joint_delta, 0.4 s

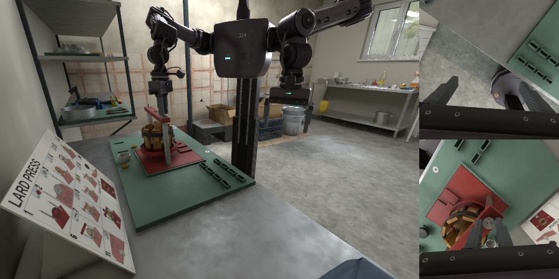R joints 109 19 -122 78 -68 22 -137, 567 -125 275, 0 0 -100, 96 27 0, 23. L joints 112 54 -124 94 -73 12 128, 505 331 265, 0 0 -100, 0 -100 0, 110. Torso joints 862. Base. Camera 1145 410 451, -81 -45 -36, -49 87 0

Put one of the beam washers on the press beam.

R486498496496510490501477 L500499500500500500500500 B500500500
